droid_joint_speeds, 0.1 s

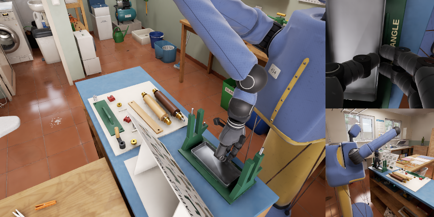R joints 119 0 -111 128 -57 10 15, 446 138 924, 1 -1 -100, -94 -35 -1, 0, tips 0 -11 176, 15 9 178, -15 8 178. Torso joints 644. Base. Camera 831 580 1595, -21 -75 -62, -96 27 0

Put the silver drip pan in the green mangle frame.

[0.00, 0.02, 0.00, 0.05, 0.01, -0.10, 0.03, 1.00, 0.000, 0.000, 0.000, 0.000, 0.000, 0.000, 0.000, 0.000, 0.000, 0.000, 0.000, 0.000, 0.00]
